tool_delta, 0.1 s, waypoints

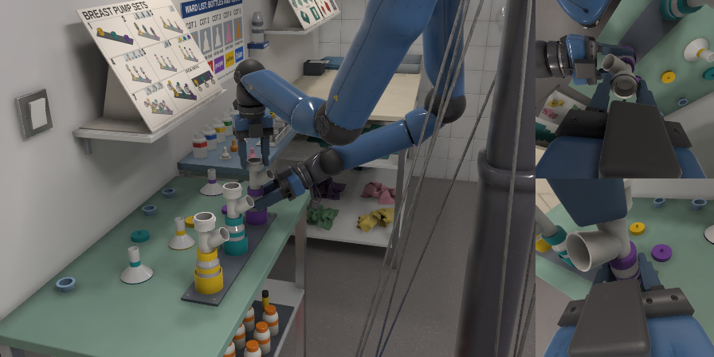R -44 599 1281, -89 39 -22, -24 0 97, 47. L -46 490 1282, 1 100 0, -97 1 -24, 46. Base. Camera 1485, -1 39 92, 100 2 0

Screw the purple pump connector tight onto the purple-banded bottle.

R500500500501500500490 L500500502500501543490 B500500500
